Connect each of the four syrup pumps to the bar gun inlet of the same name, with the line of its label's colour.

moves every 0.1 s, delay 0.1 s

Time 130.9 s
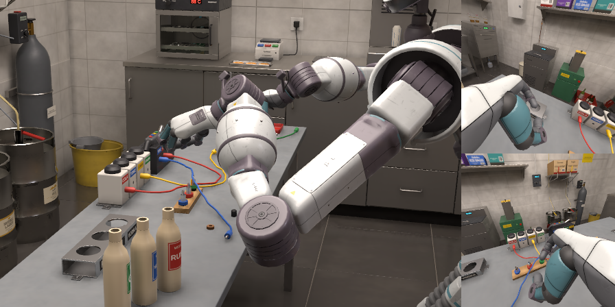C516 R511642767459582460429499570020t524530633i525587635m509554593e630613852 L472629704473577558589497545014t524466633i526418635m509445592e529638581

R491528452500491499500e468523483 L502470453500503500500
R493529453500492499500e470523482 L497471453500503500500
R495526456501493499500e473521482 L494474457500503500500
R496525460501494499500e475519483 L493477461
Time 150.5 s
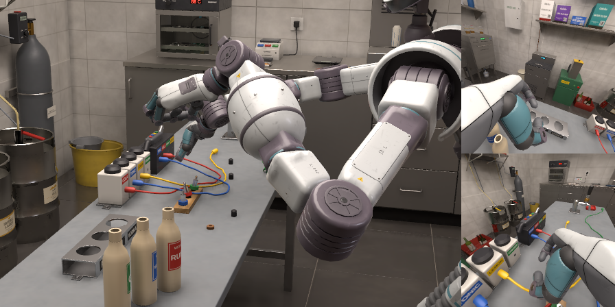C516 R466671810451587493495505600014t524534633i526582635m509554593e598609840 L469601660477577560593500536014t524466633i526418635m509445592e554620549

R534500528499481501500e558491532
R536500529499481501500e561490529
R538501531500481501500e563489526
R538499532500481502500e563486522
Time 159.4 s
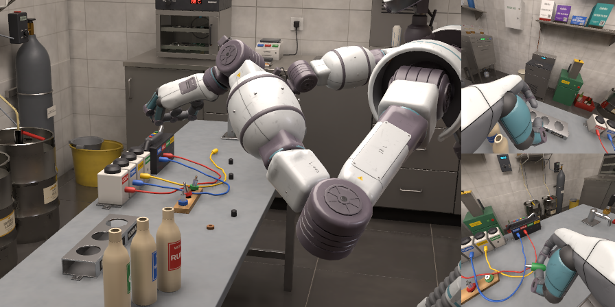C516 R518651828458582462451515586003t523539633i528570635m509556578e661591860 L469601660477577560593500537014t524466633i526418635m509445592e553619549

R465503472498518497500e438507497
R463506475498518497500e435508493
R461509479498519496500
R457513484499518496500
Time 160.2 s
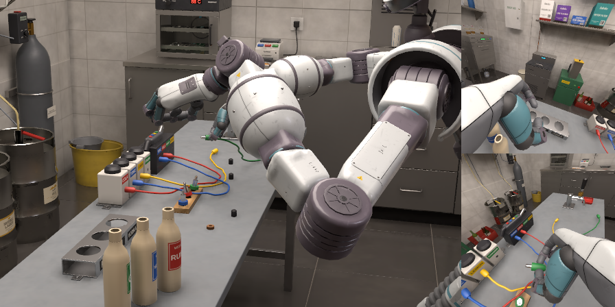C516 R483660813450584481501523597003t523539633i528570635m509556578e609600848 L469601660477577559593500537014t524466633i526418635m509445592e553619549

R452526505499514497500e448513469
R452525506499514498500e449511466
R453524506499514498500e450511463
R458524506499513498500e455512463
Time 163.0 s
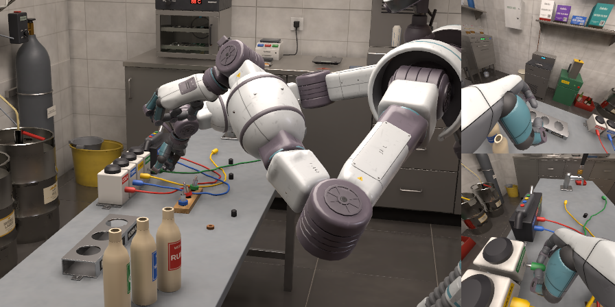C516 R445688818451587493530524592004t525539633i528571636m509557578e573613818 L469601660477577560593500537014t524466633i526418635m509445592e554619549

R497499500
R497500500
R497500500
R496500501
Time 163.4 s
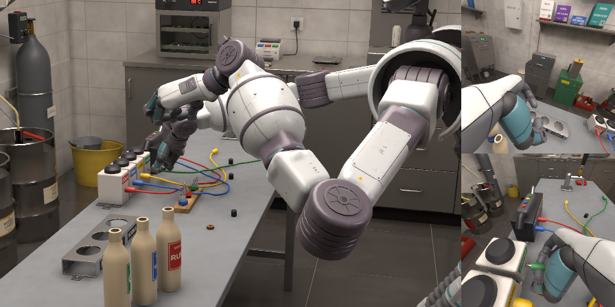C516 R444688819451587493530524592004t525539633i528571636m509557578e572613817 L469601660477577560593500537014t524466633i526418635m509445592e554619549

R494500501
R494499501
Rt502511495i501489494m500499501
Rt503513494i502487493
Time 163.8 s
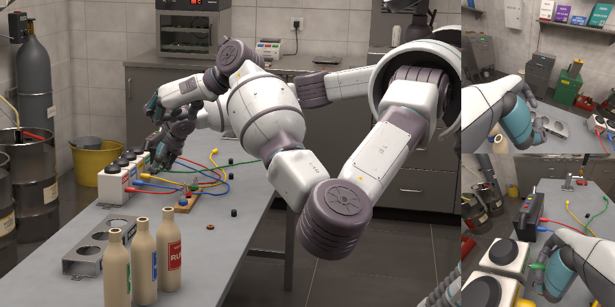C516 R442688819451587493530524592004t525539633i527571636m509556578e571613815 L469601660477577560593500537014t524466633i526418635m509445592e554619549

Rt503515493i502485492
Rt503517492i503483491
R499500500t504522489i505479487
R496500501500500501500t505527485i506475483
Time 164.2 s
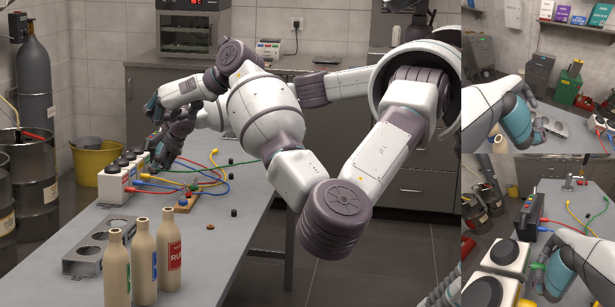C516 R442688819451587493530524592003t525540633i530571636m509556579e571613815 L469601660477577560593500537014t524466633i526418635m509445592e554619549

R493500500t505528485i504473482
R492500501501501501500i506474483
R491500501
R489500501500502500500t506528484
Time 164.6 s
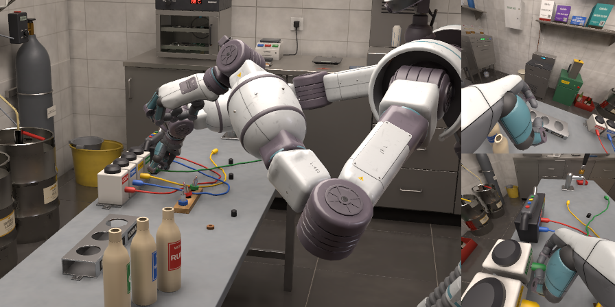C516 R440688819450586494530524592002t524540633i527570635m509556579e570613813 L470601660477577560593500537014t524466633i526418635m509445592e554619549

R488500500500503500500
R490500500t505528485i506474483
hold
hold
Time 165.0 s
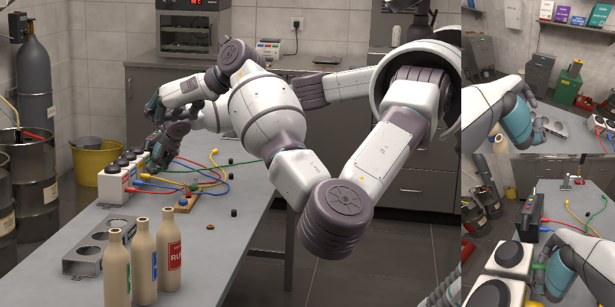C516 R439688820449586496533524591002t521541633i527571635m509556579e568614811 L470601660476577560593500536014t524466633i526418635m509445592e554619549

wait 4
R491500500
R489500501
R488500501
R488500501
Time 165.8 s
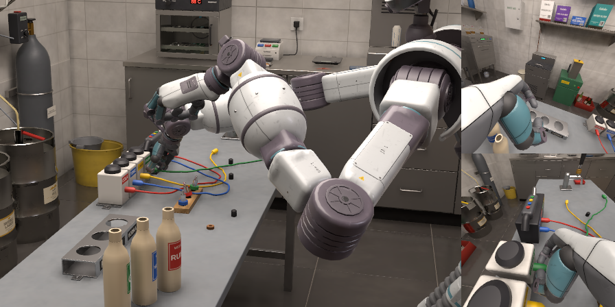C516 R439688820449586496533524591002t519541632i527571635m509556579e568614810 L470601660476577560593500537014t524466633i526418635m509445592e554619549

hold
hold
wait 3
R488501501
R486501501
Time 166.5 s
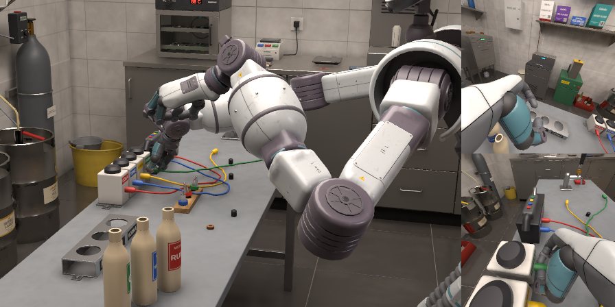C516 R438688820449586496533524591001t518541632i527571635m509556579e567614810 L470600660476577560593500537014t524466633i526418635m509445592e554619549

R486501501
hold
hold
R489501501
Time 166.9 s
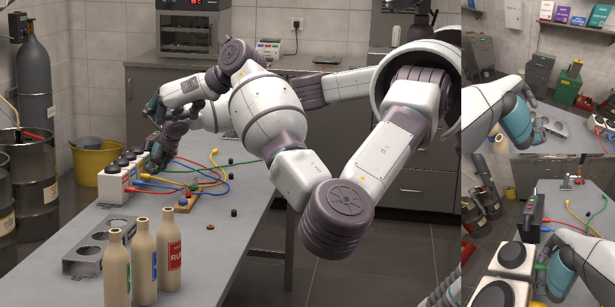C516 R438688820449586496534524591001t517542631i527571635m509556579e567614809 L470600660476577560593500537014t524466633i526418635m509445592e554619549

R490501501
R488501501
R486501501
hold
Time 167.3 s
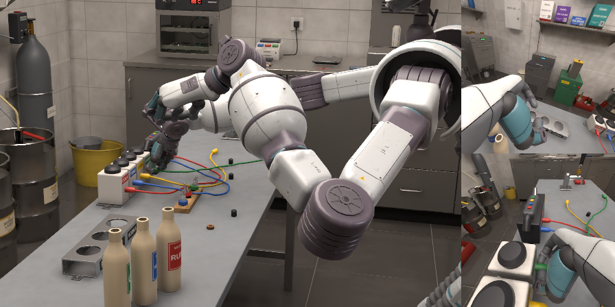C516 R438688820449586496534524591001t516542631i527571635m509556579e567614809 L470600660476577560593500537014t524466633i526418635m509445592e554619549

R486501502
hold
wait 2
R489501501
R490501501
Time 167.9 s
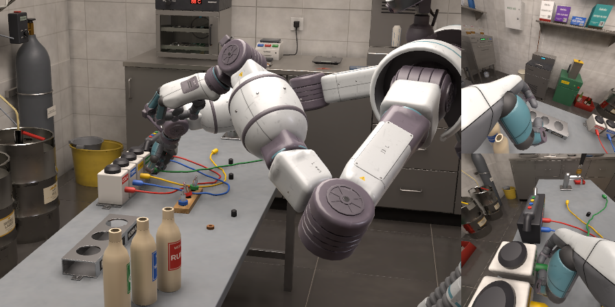C516 R438688820449586496534524591001t516542631i527571636m509556579e567614809 L470600660476577560593500537014t524466633i526418635m509445592e554619549

R488501501
R486501501
R485501502
Re490494489
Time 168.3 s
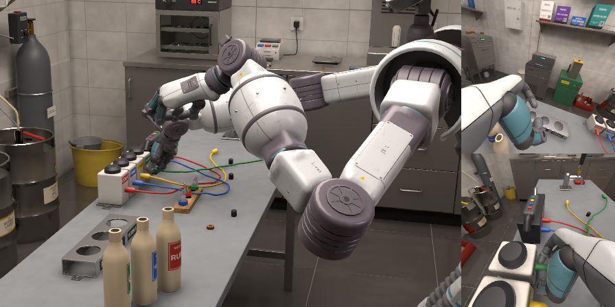C516 R438688820449586496534524591001t516542631i527571636m509556579e566614809 L470600660476577560593500537014t524466633i526418635m509445592e554619549

hold
R486501502
hold
hold
R488501501
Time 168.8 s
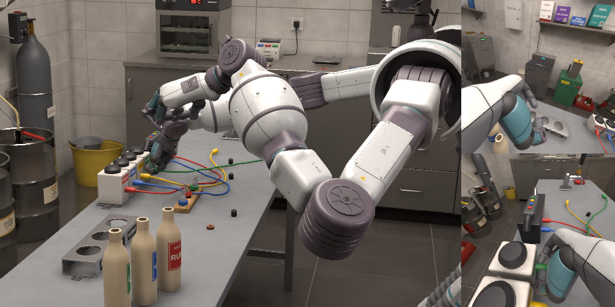C516 R438688820449586496534524591001t516542631i527571636m509556579e566613809 L470600660476577560593500537014t524466633i526418635m509445592e554619549

R489501501
R488501501
R485501502
hold
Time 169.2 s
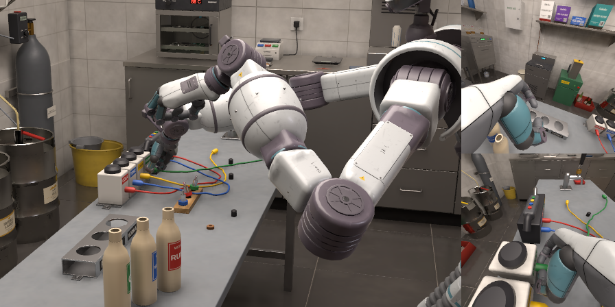C516 R438688820449586496534524591001t516542631i527571636m509556579e566613809 L470600660476577560593500537014t524466633i526418635m509445592e554619549

hold
hold
R488501501
R489501501
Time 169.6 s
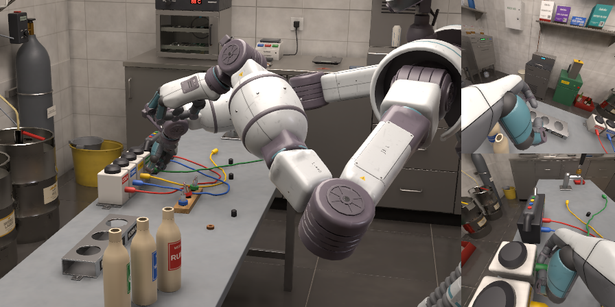C516 R438688820449586496534524591001t516542631i527571636m509556579e566613809 L470600660476577560593500537014t524466633i526418635m509445592e554619549

R487501501
R485501502
hold
hold
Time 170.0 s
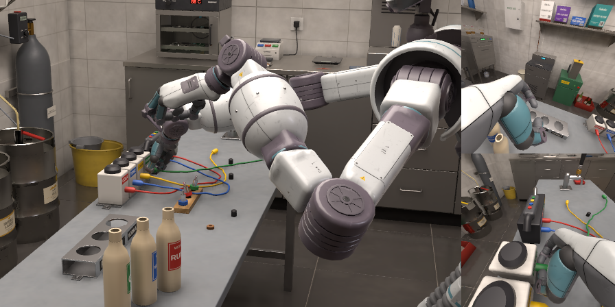C516 R438688820449586496534524591001t516542631i527571636m509556579e566613808 L470600660476577560593500537014t524466633i526418635m509445592e554619549

hold
R488501501
R489501501
R487501501
R485501502
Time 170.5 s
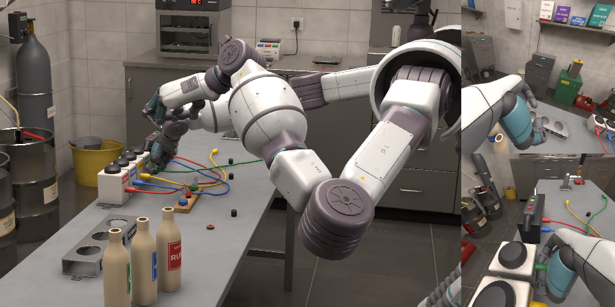C516 R438688820449586496534524591001t516542631i527571636m509556579e566613809 L470600660476577560593500537014t524466633i526418635m509445592e554619549

hold
hold
hold
R488501502
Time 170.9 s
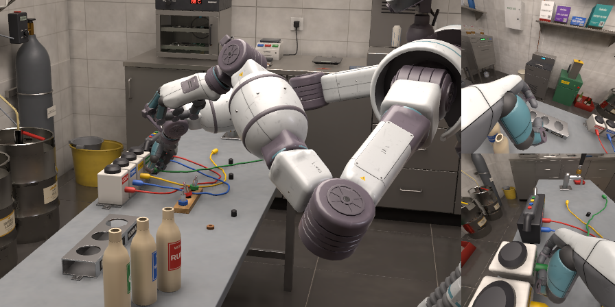C516 R438688820449586496534524591001t516542631i527571636m509556579e566613809 L470600660476577560593500537014t524466633i526418635m509445592e554619549

R491501501
R494501501500499500500
R496501500
R499501500499500499500
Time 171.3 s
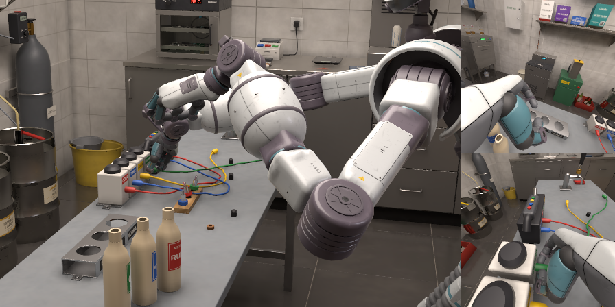C516 R438688820448586497534524591001t516542631i527571636m509556579e567613810 L469601660476577560593500537014t524466633i526418635m509445592e554619549

R500501500
R500501499
hold
hold
Rt507520490i504479487
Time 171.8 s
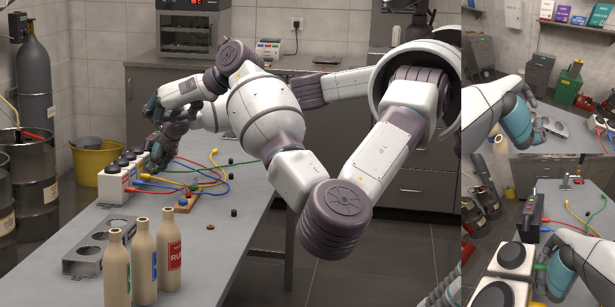C516 R438688820449586496534524591001t517542632i527571636m509556579e568613810 L469601660477577560593500537014t524466633i526418635m509445592e554620549

Rt502507497i501492496
Rt500499500i499500500
R500501500i499500500
Rt501500500i500501500
Rt501500500i500501500
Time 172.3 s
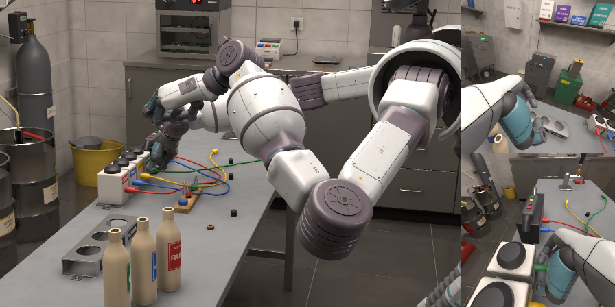C516 R438688820449586496534525591005t517539632i527573636m509556579e568613811 L469601660477577560593500537014t524466633i526418635m509445592e554619549

Rt501498500i500503500
Rt502493500i499508499m500499504
Rt505490502i499512498m500498508
Rt506493501i499508499m500498509
R500498500t504499501i499503500m500500508
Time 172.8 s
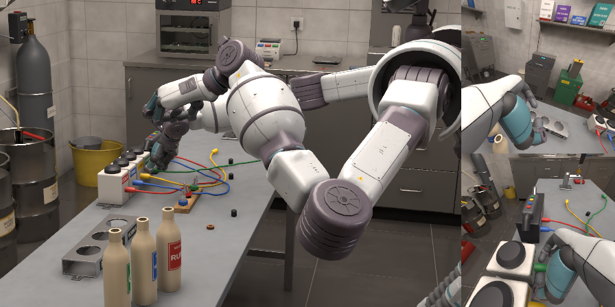C516 R438688820449586496534524591018t522530633i526583635m509553586e568613811 L469601660477577560593500537014t524466633i526418635m509445592e554619549

R502490501t502503500m500501506
R504481503t501504500i500499500m500501504e504488511
R507471503i500499500e507483516
R512466501m500500501e512483520
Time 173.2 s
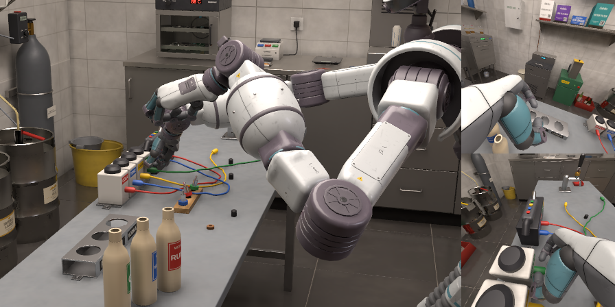C516 R440681821449586496534524591015t524533633i526583635m509554592e569609815 L469601660477577560593500536014t524466633i526418635m509445592e554620549

R521462502501498501500e521483529
R530463505502496501500e531484536
R537463508502495502500e538484539
R540464509502494502500e541484538
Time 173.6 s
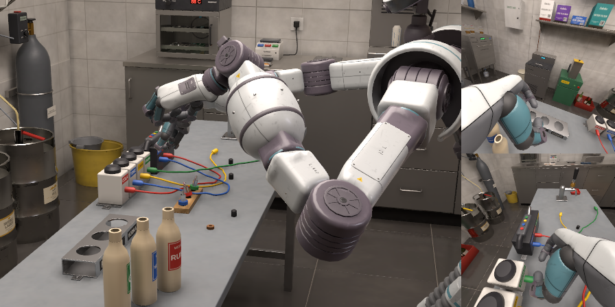C516 R451665822447585496529522593014t524534633i526582635m509554592e581602829 L469601660477577560593500536014t524466633i526418635m509445592e554620549

R542465510502494501500e542483536
R542466509501494501500e543484533
R543467509501494501500e544485530
R545469510502494501500e546485528
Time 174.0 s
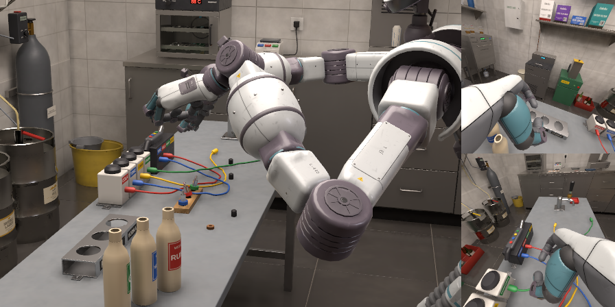C516 R469650826445584494521520596014t524534633i526582635m509554592e599596843 L469601660477577560593500536014t524466633i526418635m509445592e554620549

R547473511502494501500e551487527
R548475511503493502500e554487525
R549476511503492502500
R550477511503492502500
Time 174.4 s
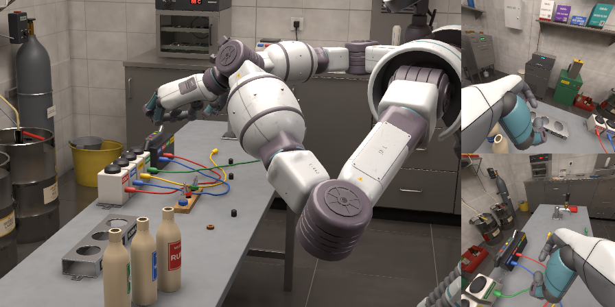C516 R489639831443582493511516598014t524534633i526582635m509554592e621590854 L469601660477577560593500536014t524466633i526418635m509445592e554620549

R550478511502493502500
R550479511502493502500e561489513
R550480511503493502500e563488510
R551479511503493502500e564490506
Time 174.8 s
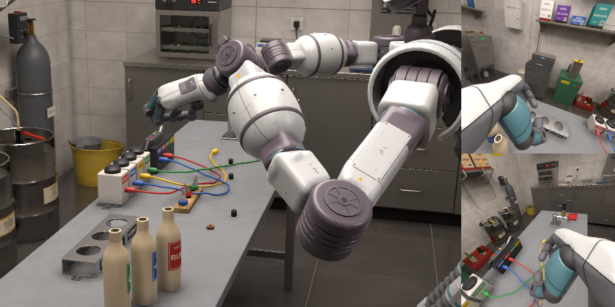C516 R510630836441580490500512599014t524534633i526582635m509554592e646586860 L469601660477577560593500536014t524466633i526418635m509445592e554620549

R550478511503492502500e566491502
R549478511503492502500e568491499
R549477511503492502500e566491494
R549477511502493502500e566492490
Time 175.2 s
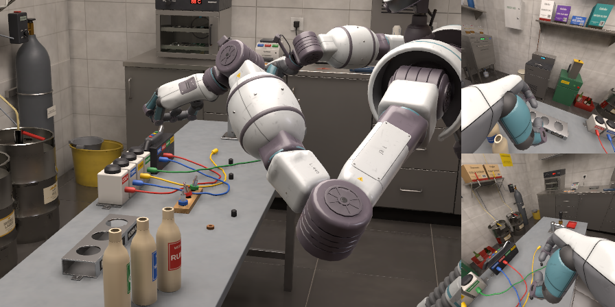C516 R531621841440579488489507599014t524534633i526582635m509554592e674583860 L469601660477577560593500536014t524466633i526418635m509445592e554620549

R548473511502494502500
R547475511502494502500
R546474510502494502500
R545474510502494502500
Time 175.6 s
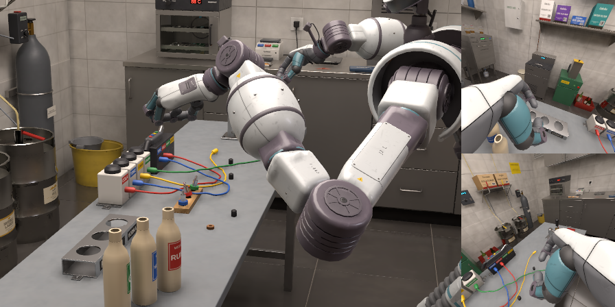C516 R551609845438577485480503598014t524534633i526582635m509554592e701580853 L469601660477577560593500536014t524466633i526418635m509445592e554620549

R539477509502494501500
R531482507502495501500
R516490504
R505497502
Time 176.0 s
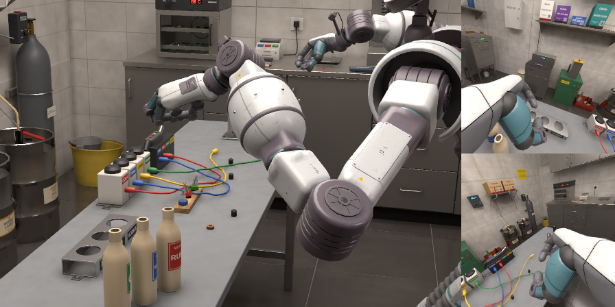C516 R564601848438577483474500597014t524534633i526582635m509554592e718579845 L469601660477577560593500536014t524466633i526418635m509445592e553620549

hold
hold
hold
hold
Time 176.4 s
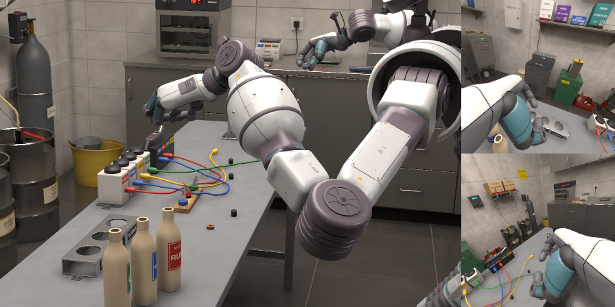C516 R564601848438577483474500597014t524534633i526582635m509554592e718579845 L469601660477577560593500537014t524466633i526418635m509445592e553620549

hold
B500498500
B501496500
B501494500
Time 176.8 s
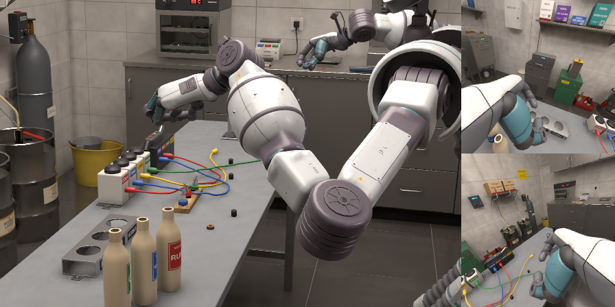C516 R564601849438577483474500597014t524534633i526582635m509554592e719579846 L469601660477577560593500537014t524466633i526418635m509445592e554620550

B501491500
B502489500
B503487500
B503485500
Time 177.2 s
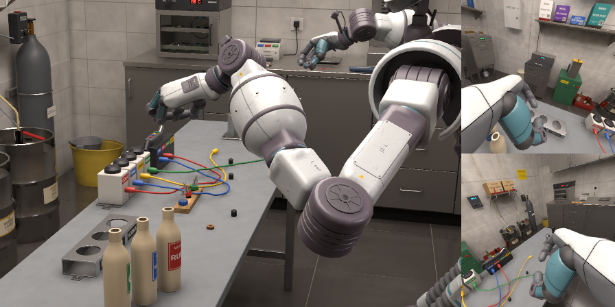C516 R566601853438577483474500597014t524534633i526582635m509554592e720579850 L471601665477577560593500536014t524466633i526418635m509445592e555620554

B503482500
B503480500
B503479500
B504477500
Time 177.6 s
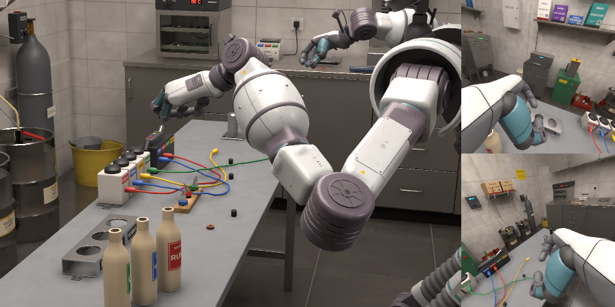C516 R568601861438577483474500597014t524534633i526582635m509554592e722579858 L473601673477577560593500536014t524466633i526418635m509445592e557620562

B504475500
B504473500
B505472499
B505470499
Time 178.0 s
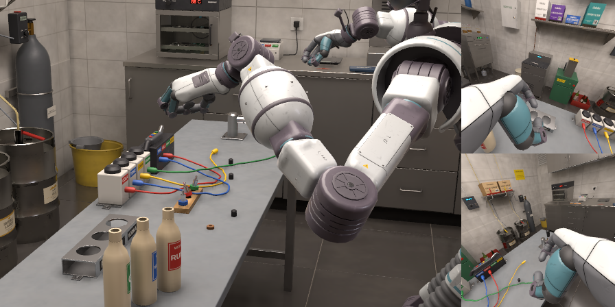C516 R571601872438577483474500597014t524534633i526582635m509554592e726579869 L476601684477577560593500536014t524466633i526418635m509445592e561620573

B505468500
B506467500
R500500500 B506466500
B506465500
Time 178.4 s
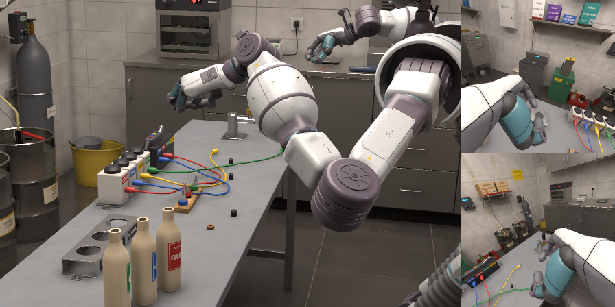C516 R576601886438577483474500597014t524534633i526582635m509554592e730579883 L480601697477577560593500536014t524466633i526418635m509445592e565620587

B506463500
B506462500
B507462500
B507461500
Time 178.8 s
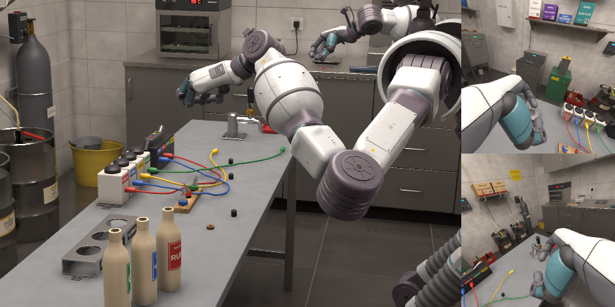C516 R580601901438577483474500597014t524534633i526582635m509554592e734579898 L485601713477577560593500536014t524466633i526418635m509445592e569620602

B507460499
B507459499
B507459500
B507459500
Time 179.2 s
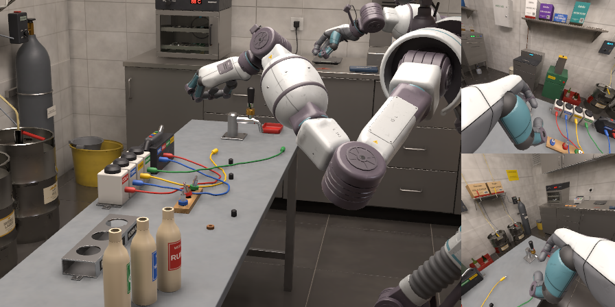C516 R586601918438577483474500597014t524534633i526582635m509554592e740579915 L490601730477577560593500536014t524466633i526418635m509445592e574620619

B507459500
B507459500
B507458500
B507458500
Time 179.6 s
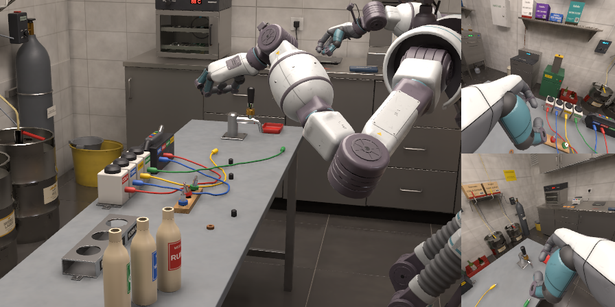C516 R591601935438577483474500597014t524534633i526582635m509554592e745579932 L495601747477577560593500536014t524466633i526418635m509445592e579620636

B506459499
B506460499
B507460500
B507461500
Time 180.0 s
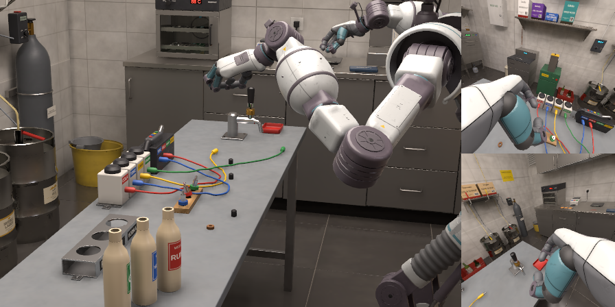C516 R597601952438577483474500597014t524534633i526582635m509554592e751579949 L501601764477577560593500536014t524466633i526418635m509445592e585620653

B507462500
B506462500
B506463500
B506465500
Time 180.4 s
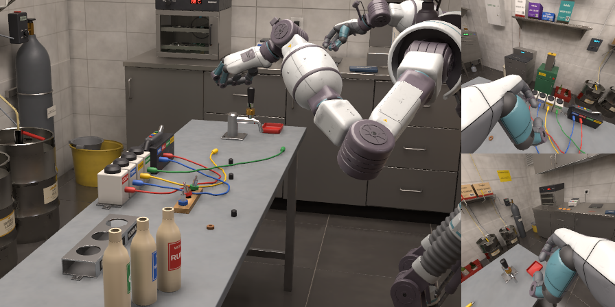C516 R601601968438577483474500597014t524534633i526582635m509554592e755579964 L506601780477577560593500536014t524466633i526418635m509445592e589620669

B506466500
B505467500
B505468499
B505470499
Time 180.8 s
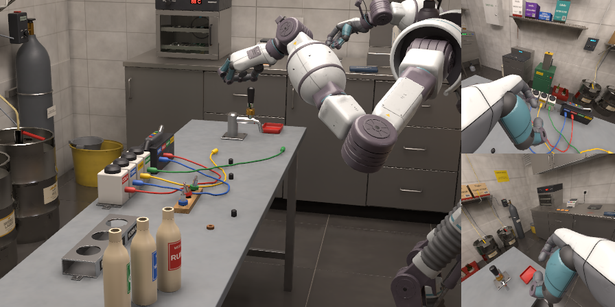C516 R606601981438577483474500597014t524534633i526582635m509554592e760579978 L510601794477577560593500536014t524466633i526418635m509445592e594620682

B505472500
B505474500
B504475500
B504477500
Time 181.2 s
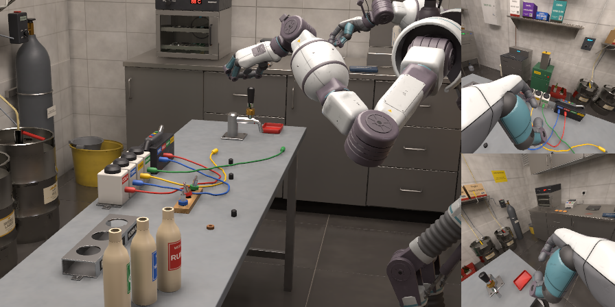C516 R609601993438577483474500597014t524534633i526582635m509554592e763579989 L513601805477577560593500536014t524466633i526418635m509445592e597620693

B504479500
B503481500
B503483500
B502485500
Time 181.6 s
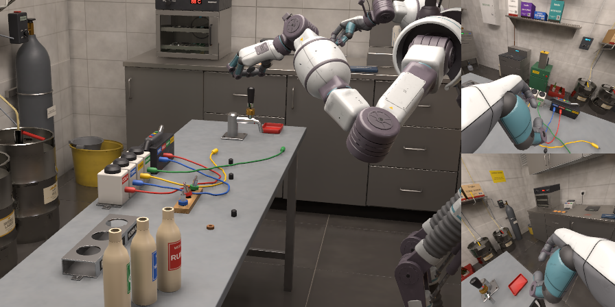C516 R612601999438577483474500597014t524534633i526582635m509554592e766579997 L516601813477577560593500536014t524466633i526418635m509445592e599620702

B502487500
B502489500
B502491500
B501493500
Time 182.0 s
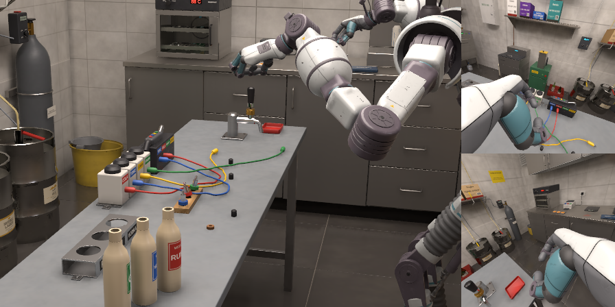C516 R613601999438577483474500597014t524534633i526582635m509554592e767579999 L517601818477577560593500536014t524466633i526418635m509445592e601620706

B501496500
hold
hold
hold
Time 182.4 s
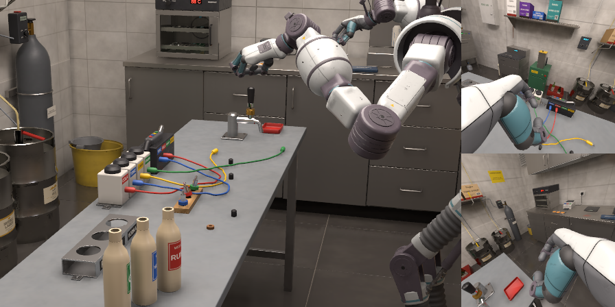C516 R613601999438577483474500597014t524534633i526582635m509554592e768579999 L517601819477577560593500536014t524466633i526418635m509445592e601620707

hold
hold
L505510512500502500500t500502500i500499500
L510521523499504500500t500505500i499496500
